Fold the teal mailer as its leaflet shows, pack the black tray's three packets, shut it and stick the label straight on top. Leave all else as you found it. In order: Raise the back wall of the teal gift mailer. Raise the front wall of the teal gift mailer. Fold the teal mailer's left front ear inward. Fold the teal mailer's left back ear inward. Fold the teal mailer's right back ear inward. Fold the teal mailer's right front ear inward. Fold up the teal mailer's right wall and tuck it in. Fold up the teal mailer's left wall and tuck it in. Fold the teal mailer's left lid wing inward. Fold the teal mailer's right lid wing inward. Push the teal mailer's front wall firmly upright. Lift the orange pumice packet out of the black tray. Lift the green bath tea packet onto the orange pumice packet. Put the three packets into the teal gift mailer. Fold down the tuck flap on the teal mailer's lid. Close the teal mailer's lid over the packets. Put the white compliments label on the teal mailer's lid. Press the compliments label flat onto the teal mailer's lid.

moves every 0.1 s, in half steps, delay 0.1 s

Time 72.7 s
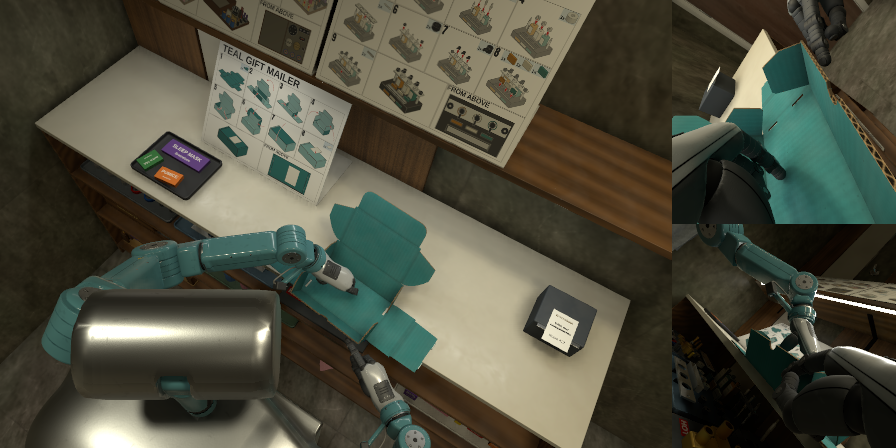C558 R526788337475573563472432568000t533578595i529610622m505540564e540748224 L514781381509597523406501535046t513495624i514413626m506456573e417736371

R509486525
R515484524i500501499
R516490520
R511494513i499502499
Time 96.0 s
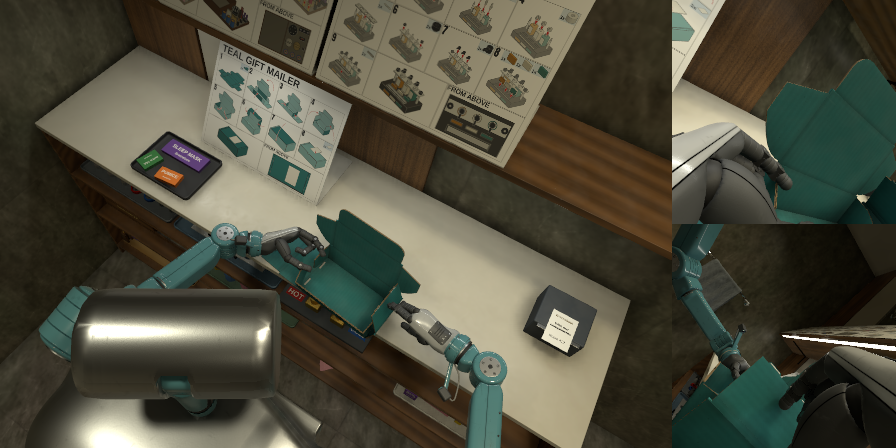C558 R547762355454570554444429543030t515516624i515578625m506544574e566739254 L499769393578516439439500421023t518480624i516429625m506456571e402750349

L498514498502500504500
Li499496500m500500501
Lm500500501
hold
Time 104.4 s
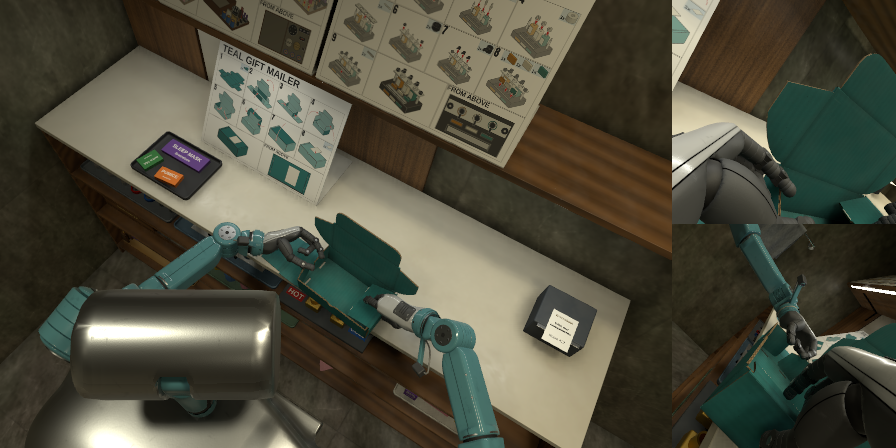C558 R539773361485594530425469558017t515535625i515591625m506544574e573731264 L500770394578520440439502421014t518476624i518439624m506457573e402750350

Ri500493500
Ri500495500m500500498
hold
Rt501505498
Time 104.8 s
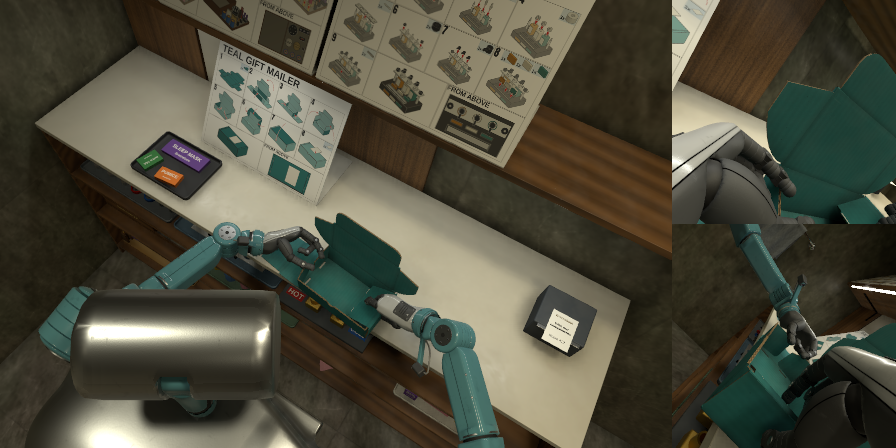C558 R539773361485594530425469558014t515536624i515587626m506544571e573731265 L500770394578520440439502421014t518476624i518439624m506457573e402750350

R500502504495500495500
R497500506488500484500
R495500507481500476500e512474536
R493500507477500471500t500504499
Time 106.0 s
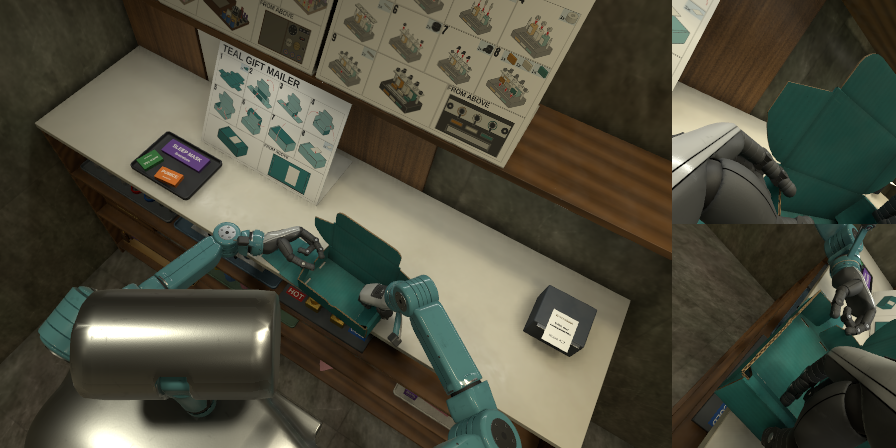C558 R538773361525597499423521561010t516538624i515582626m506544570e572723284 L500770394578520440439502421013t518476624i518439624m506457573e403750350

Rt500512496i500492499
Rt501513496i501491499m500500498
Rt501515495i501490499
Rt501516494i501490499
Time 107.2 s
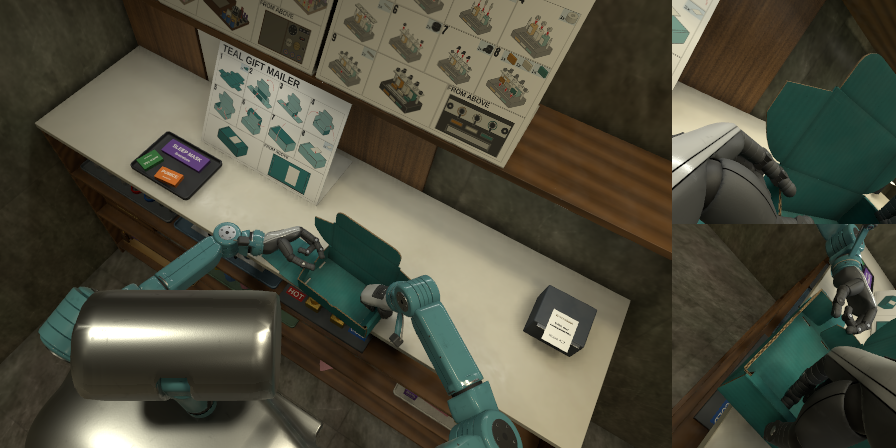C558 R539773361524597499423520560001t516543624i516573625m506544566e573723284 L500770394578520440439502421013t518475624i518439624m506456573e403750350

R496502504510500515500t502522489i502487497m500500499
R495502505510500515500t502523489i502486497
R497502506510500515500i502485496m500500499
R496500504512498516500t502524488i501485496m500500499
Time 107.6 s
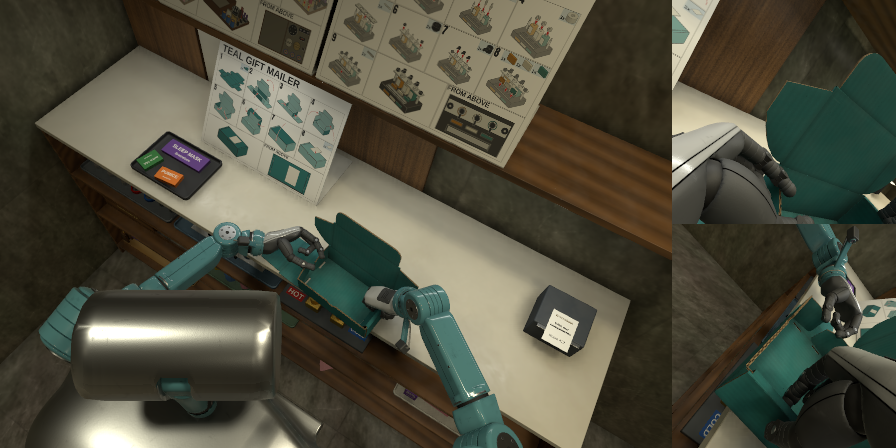C558 R539773361515599506422509562000t516544623i516572625m506545565e574724279 L500770394578520440439502421013t518475624i518439624m506456573e403750350

R498500504514498516500t503525487i501484496
R498502504514500518500m500500499
R498500504516500522500
R498500504517500524500t503524488i502484496
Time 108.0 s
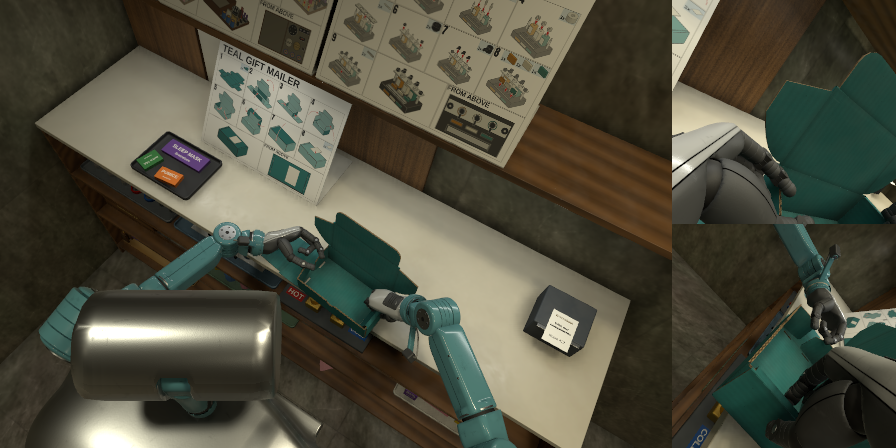C558 R539773361504599515421494562000t516545623i516572624m506545564e575726273 L500770394578520440439502421013t518475624i518438624m506456573e403750350

R500502504519500524500t503523488
R500502504519500522500
R499502506516500520500t503521489
R499500506510500515500t503520490
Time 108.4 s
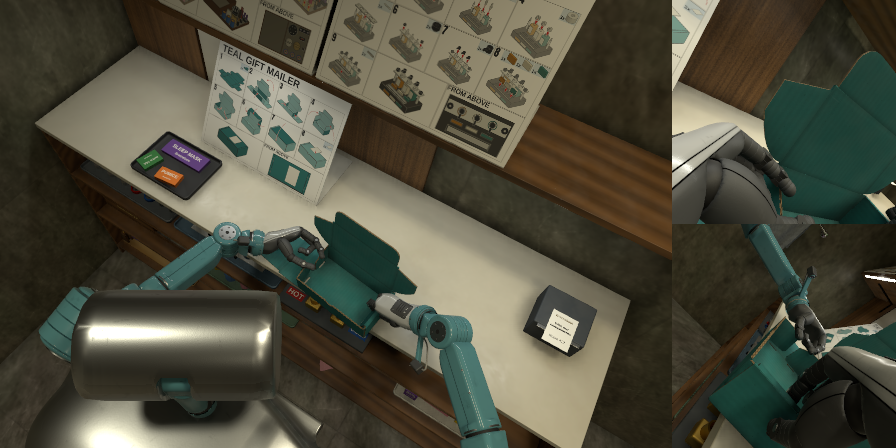C558 R539773360489596526424475560000t516547622i516572625m506545563e574729266 L500770394578520440439502421013t518475624i518438624m506456573e403750350

R497500508t503519491i502483496
R495500507504500502500t503520490
hold
hold
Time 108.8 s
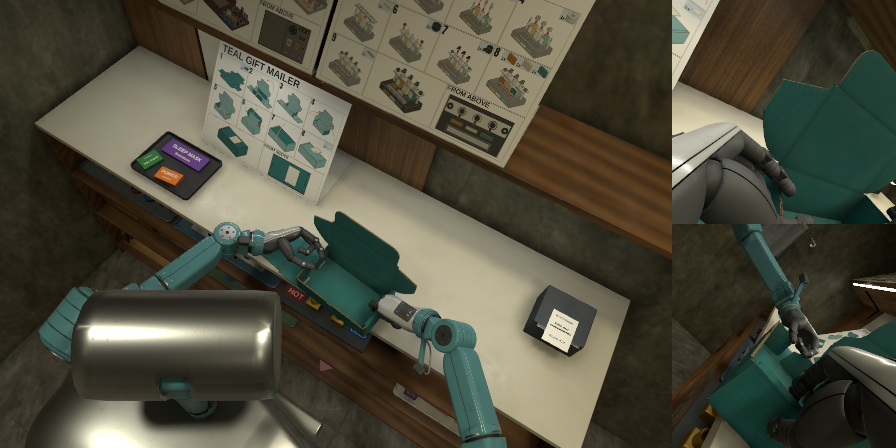C558 R539773360485594529425470559000t516547622i517569625m506545563e573730265 L500770394578520440439502421013t518475624i518438624m506456573e402750350

hold
R493504509493500491500
R491508511486500482500t502514494i500491497
R491510511486500482500t501510496i500494499
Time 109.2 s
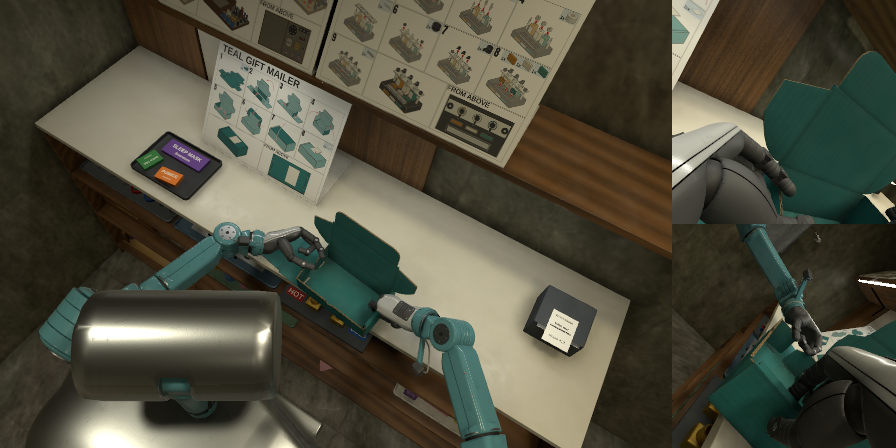C558 R539774361490596526424476560000t516547622i517569624m506545563e574730265 L500770394578520440439502421013t519475624i518438624m506456573e402750350

R493514507489500487500t501508497i500497499
R495522505493500491500t501507498i500499500
R495528505t501506498i500499500
R495524505t500508497
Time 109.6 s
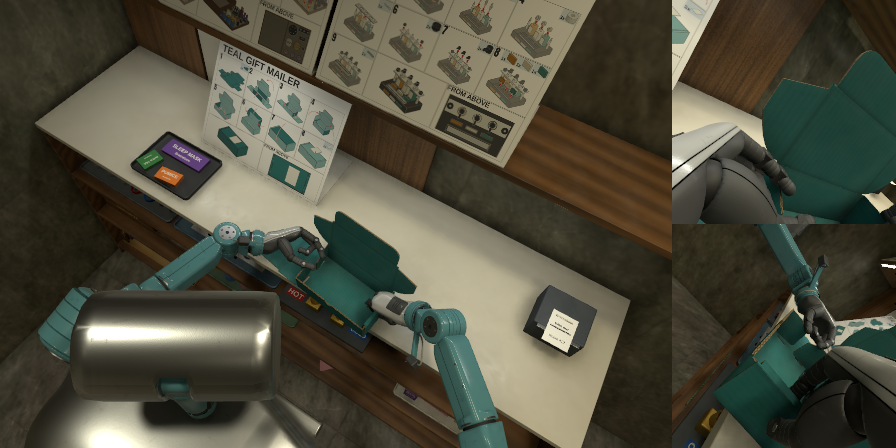C558 R539775361498598520422486561000t516546623i516570624m506545563e574728270 L500770394578520440439502421014t519475624i518437624m506456573e403750350

R498524504t500508497i500499500
hold
Rt500507497
Ri500501500
R498528504
R498536504
R498540504m500500501
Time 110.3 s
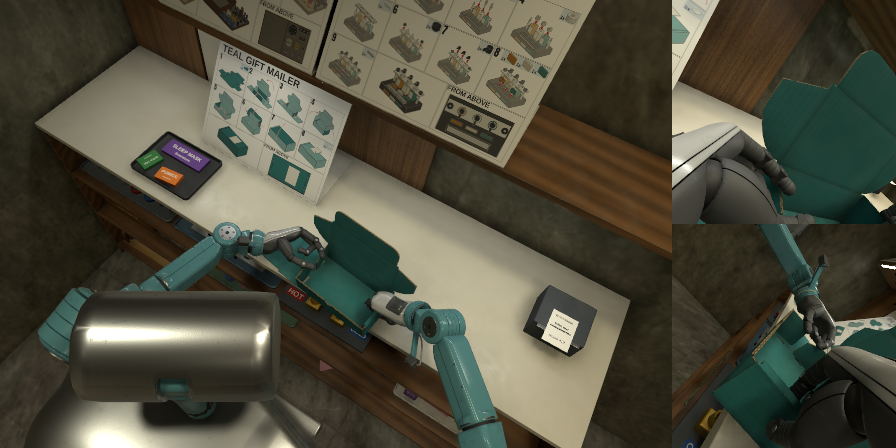C558 R539775361498598521422485561000t516545623i516571624m506545562e574728270 L500770394578520440439502421013t519475624i518436624m506456573e403750350

hold
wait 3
R501504506500500500500t500508497 L501504506500500500500
hold
Rt500509498i500496500 L502506504
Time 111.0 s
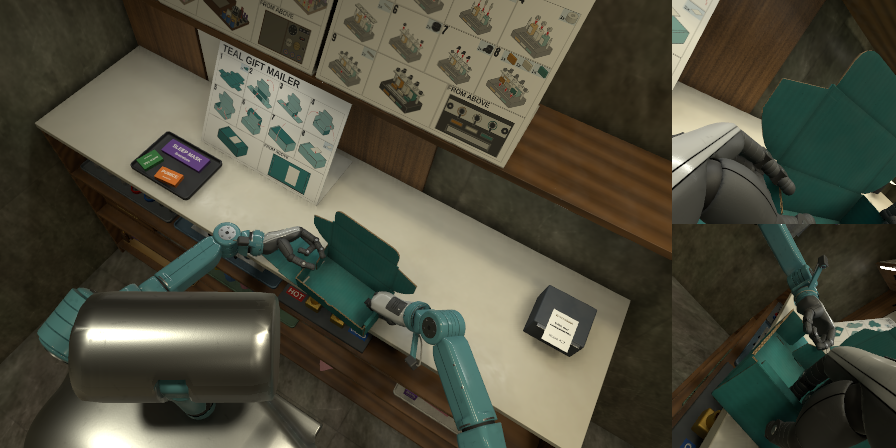C558 R539775361498597522422485561000t516545623i516571624m506545562e574728269 L500770394578520440438503421014t518475624i517435624m506456573e403750350

Rt500511498 L500508498498500502500
Ri500496499
Rt500512497i500495499
hold
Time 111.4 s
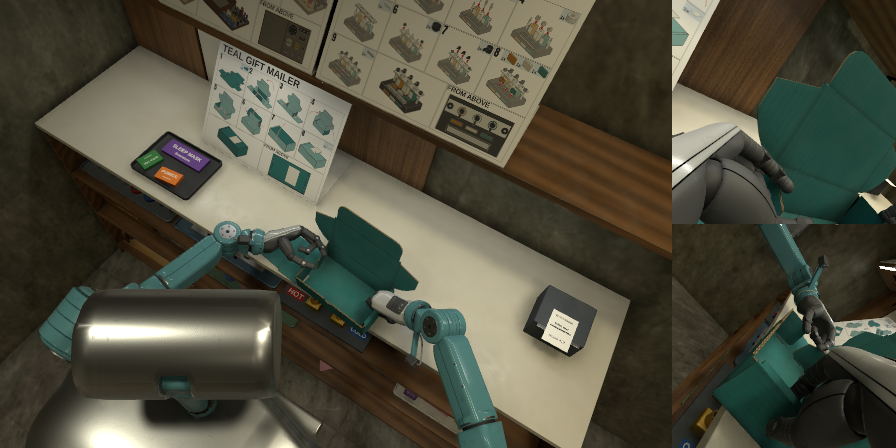C558 R539775362498597522422485561000t516546624i516570625m506545563e574728269 L500769394578520440439503421017t517476624i517433625m506456573e403750350

R498518500496500502500t501511496 L498514500
R496534496494500501500 L496522500498500504500
R497540494492500501500i501494499 L496524500495500505500
R497542494i501495499
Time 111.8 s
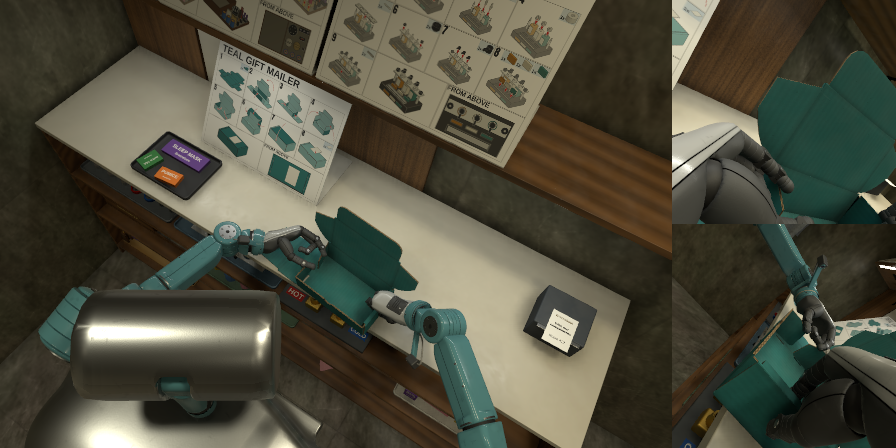C558 R539775362498598522422484561000t515547624i515571625m506545563e574728270 L500769394578520440439503421016t518475624i517433625m506456573e403750350

L498522500
R497542494494498499500
hold
hold
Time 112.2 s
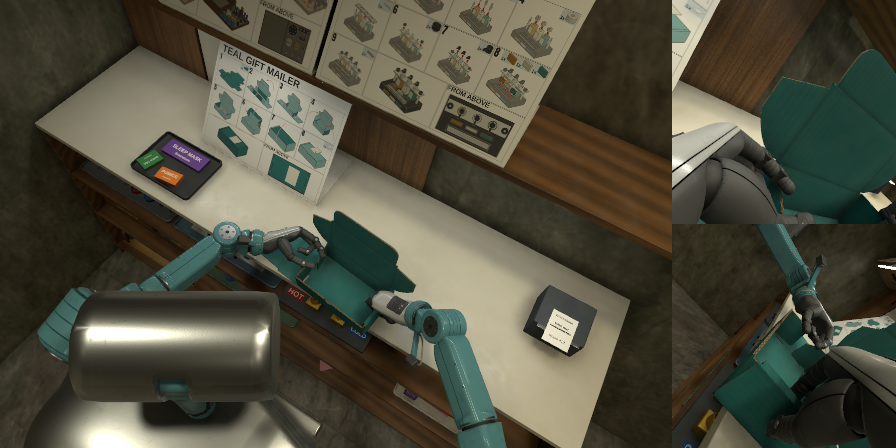C558 R539775362497598522422484561000t515547624i515571625m507545562e574728270 L500770394577520440438501421013t519473624i517435624m506456573e403750350

R494536497489498493500t501508497i501496499 L500520502
R492528499483498488500t500502499i500499500
R490522501482500486500t500499500i500501500m500500501
R490516503484500486500t500499500 L500520502
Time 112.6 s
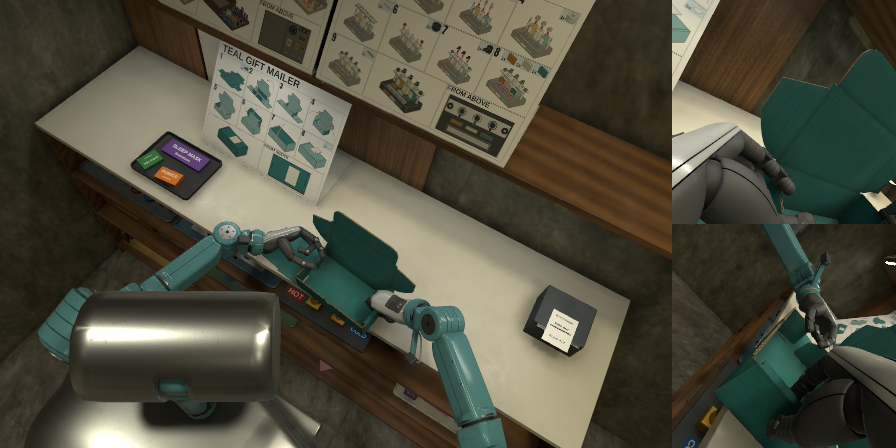C558 R539775362501598518422489561000t515547624i516571625m507545561e574728272 L500770394577520440438501421013t519474624i518436624m506456573e403750350

R491510505486500486500t501499500i500503500 L500520502
R493502505486500486500t501500499i500503500
R493496507488500486500t501500499i500502500 L500520502
R495492507489500487500i500499500 L500520502
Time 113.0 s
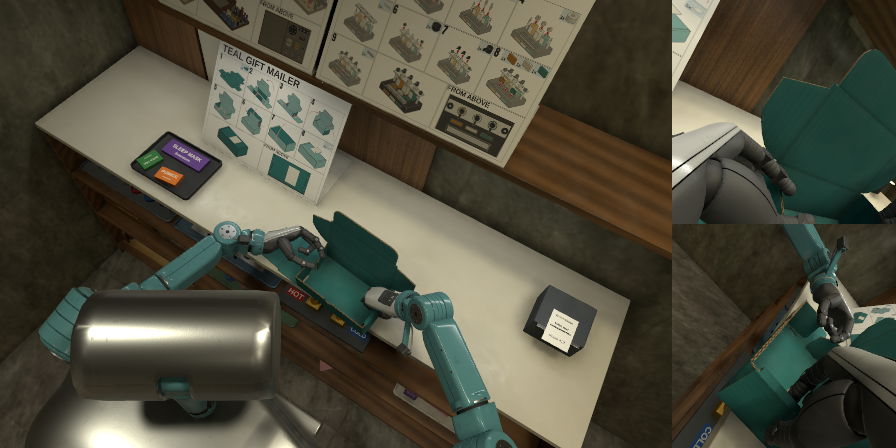C558 R537775362510599509422503562003t514542625i515573625m507545562e573726277 L500770394577520440438501421013t519475624i518437624m506456573e403750350

R497492506t502502499i500497500 L500520502
R500496504t502504499i500496500
Ri500496500
Rt501505499i500496500
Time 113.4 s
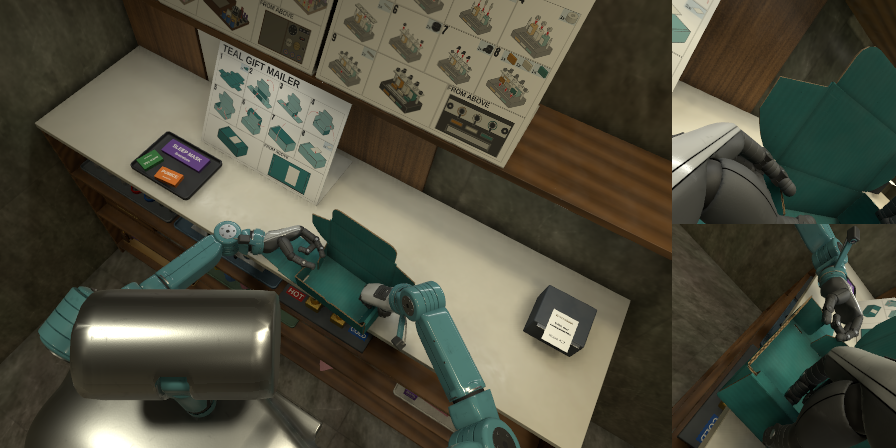C558 R537773362516599504422510562005t515540625i515573625m507545563e573725281 L500770394577520440438501421014t519476624i518438624m506456573e403750351

Rt501506498
Ri500496499
Rt501507498
hold
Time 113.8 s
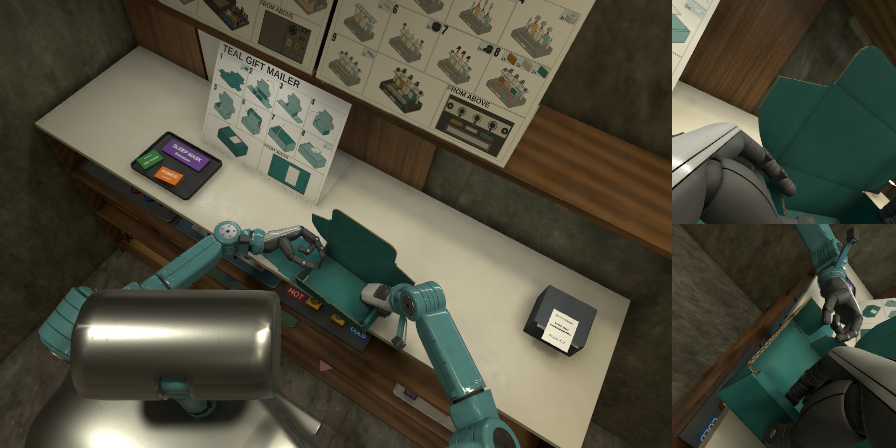C558 R537773362516599504422510562003t515540625i515571625m507545563e573724281 L500770394577520440438501421014t519476624i518438624m506456573e403750351

R500502504498500500500t501507498
Ri501498500
hold
Rt502508498
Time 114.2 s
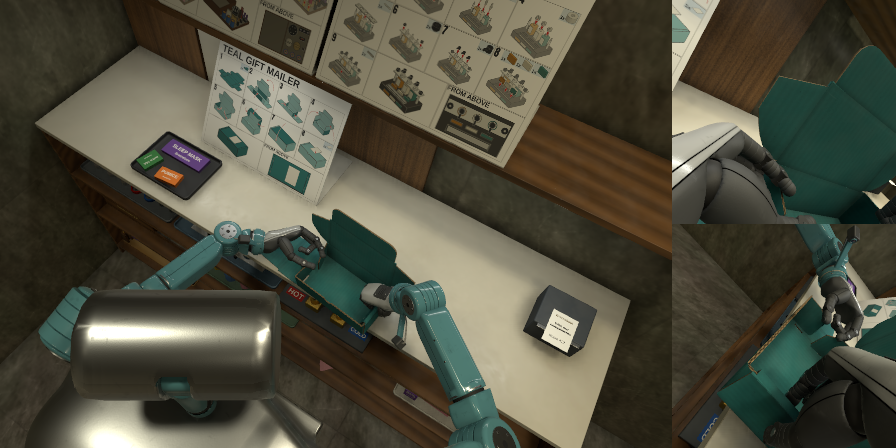C558 R537773362516599504422511562002t515541625i515571625m507545563e572724281 L500770394577520440438501421014t519476624i518438624m506456573e403750351

hold
Rt501508497
Rt501508497
hold
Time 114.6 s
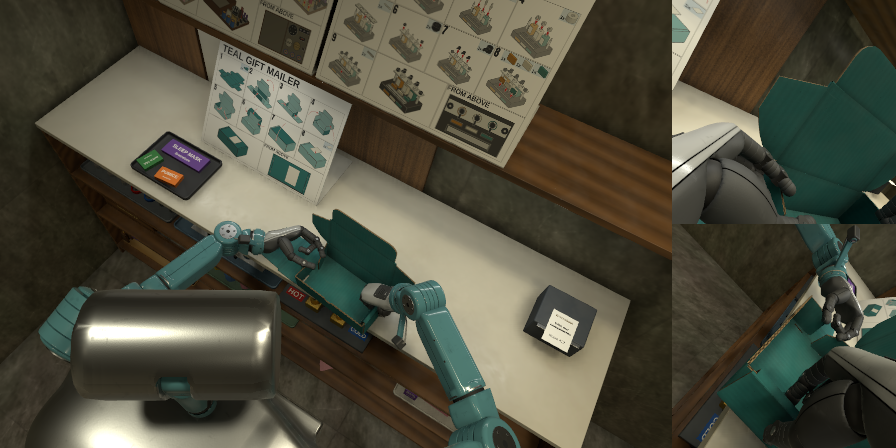C558 R537773362517599503422511562001t515542625i516571625m507545563e572724281 L500770394577520440438501421014t519476624i518438624m506456573e403750351

Ri500498499
Rt501506498i499500500m500499502
R497504506t501512495i500490498m500498510
R497506512t502522491i502480495m500498507
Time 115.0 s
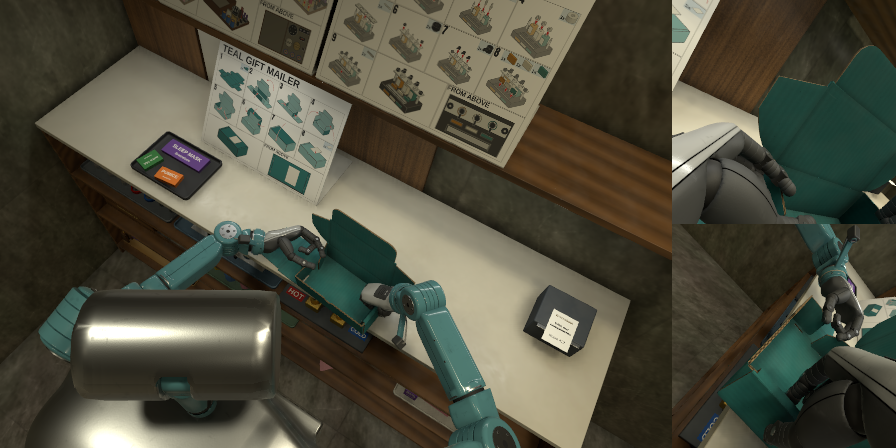C558 R537773362517599503422511562001t515542624i515571625m507545564e572724281 L500770394577520440438501421014t519476624i518438624m506456573e403750351

R496506514t504529485i504473491m500500502
R497502512t504530485i504476492m500500497
Rt503532484
R495500507t503532484m500500497
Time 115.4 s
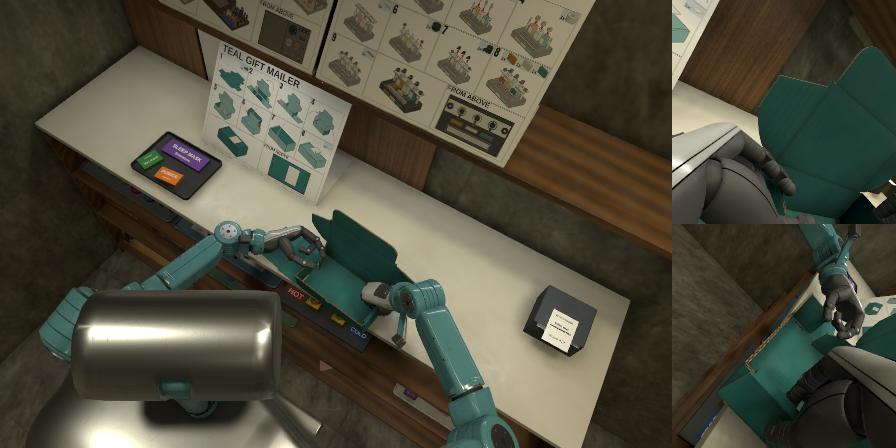C558 R537774364517599503422511562000t516542624i517561623m507544566e572725282 L500770394577520440438501421014t520476624i518437624m506456573e403750351

Ri502484494
Rt502530485m500501498
R495500507502498502500m500501498
R495500507504498504500
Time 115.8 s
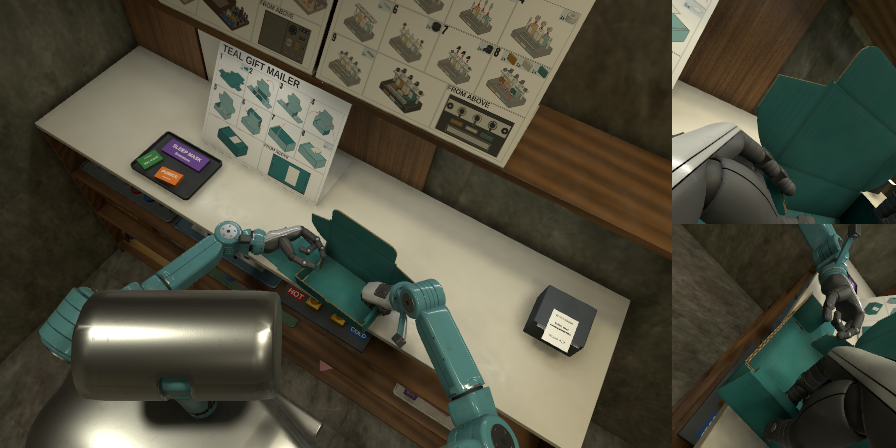C558 R538774364517599503422511562000t516543624i518561624m507544564e572725282 L500770394577520440438501421014t520476624i518437624m506456573e403750351

R498500504507500509500
R498500502514500518500
R500500502518500522500t503531484
R500500502519500524500
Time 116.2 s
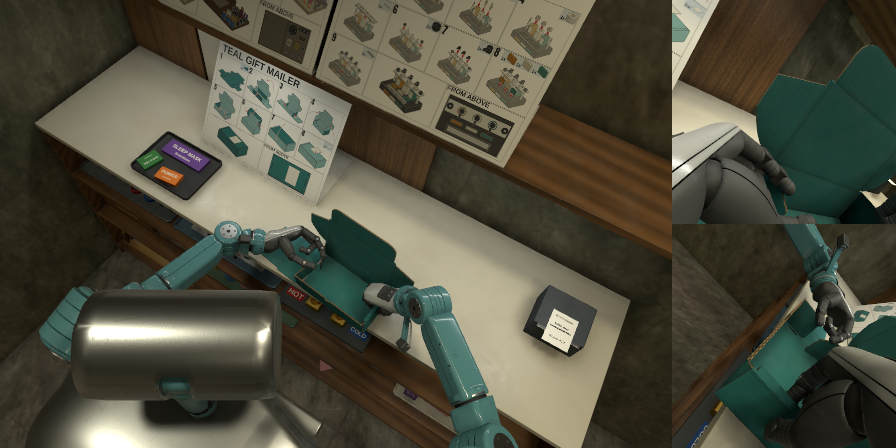C558 R538774364508599510422500562000t516544624i518562624m507545563e572726279 L500770394577520440438501421014t520476624i518437624m506456573e403750351

R500500502519500524500
R500500502519500526500t503529485i502481492
R502498502519500524500
R502498504516500520500
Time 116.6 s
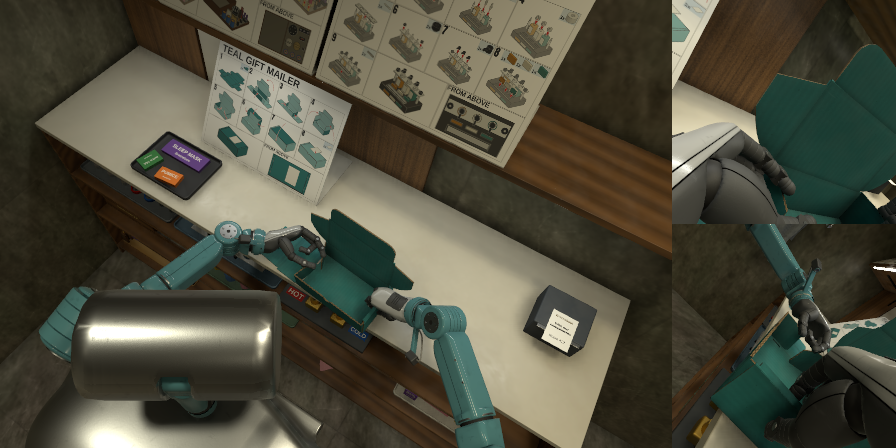C558 R538774363492597523423479561000t516545624i518563624m507545563e573729271 L500770394577520440438501421014t520476624i518436624m506456573e403750351

R500500504511500513500
hold
hold
hold
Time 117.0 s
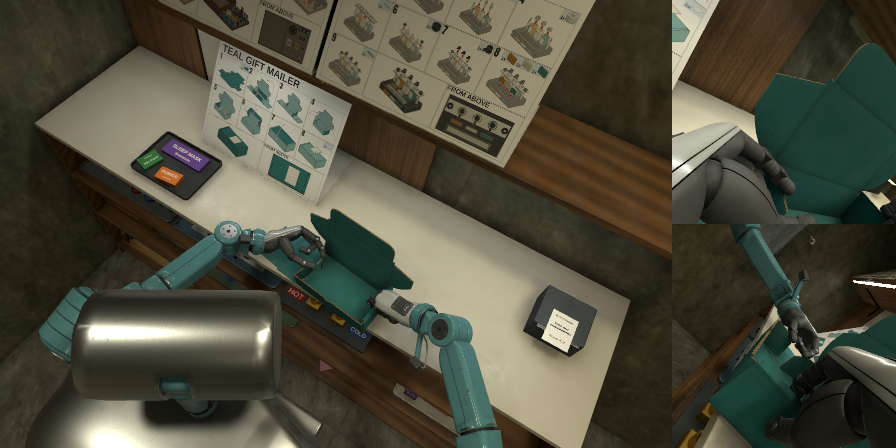C558 R538774363485595528425471559000t516545624i519563625m507545563e572731268 L500770394577520440438501421015t520476624i518436624m506456573e403750351

R498502504495498491500t503524489i500484494
R498506502486498482500t502520491i499488495
R498510502484498482500t502517493i499489496
R500514502488500486500t501515494i500490497
